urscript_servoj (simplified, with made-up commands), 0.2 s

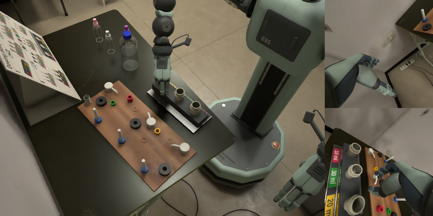R joints 140 58 34 127 31 0 -69, 439 -193 116, 0 0 -100, 72 69 1, 33, tips 13 16 104, 20 63 106, 6 62 105, -8 34 55. L joints 151 55 43 119 60 1 -32, 486 281 216, 0 0 -100, -100 0 0, 81, tips 13 10 103, 18 -89 104, 3 -89 105, -11 -90 102. Torso joints 631. Base. Camera 845 208 827, -39 -40 -83, -73 69 1
right: servoj([2.4372, 1.0042, 0.5982, 2.2222, 0.5412, -0.0082, -1.2129])
right: rq_move(150)
right: set_thumb([0.013, 0.016, 0.104])
right: set_index([0.020, 0.063, 0.106])
right: set_middle([0.006, 0.062, 0.105])
right: set_ring([-0.008, 0.034, 0.055])
left: servoj([2.6366, 0.9610, 0.7495, 2.0827, 1.0477, 0.0134, -0.5508])
left: rq_move(0)
left: set_thumb([0.013, 0.010, 0.103])
left: set_index([0.018, -0.089, 0.104])
left: set_middle([0.003, -0.089, 0.105])
left: set_ring([-0.011, -0.090, 0.102])
set_torso([0.631])
set_base([0.000, 0.000, 0.0000])

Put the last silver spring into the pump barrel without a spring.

right: servoj([2.3916, 1.0022, 0.5702, 2.0292, 0.5055, -0.1142, -1.3104])
right: rq_move(148)
right: set_index([0.020, 0.063, 0.105])
right: set_middle([0.006, 0.061, 0.105])
right: set_ring([-0.008, 0.034, 0.056])
set_base([0.000, 0.000, -0.0002])
